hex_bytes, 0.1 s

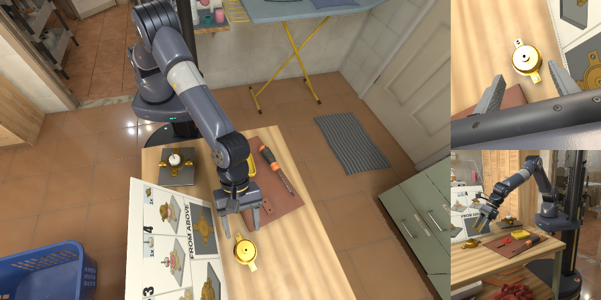R 44 562 113, 15 80 -58, -97 1 -24, 66. Base. Camera 1507, 0 84 54, 100 0 0

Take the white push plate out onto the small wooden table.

70D8187117D97CF822809800800800
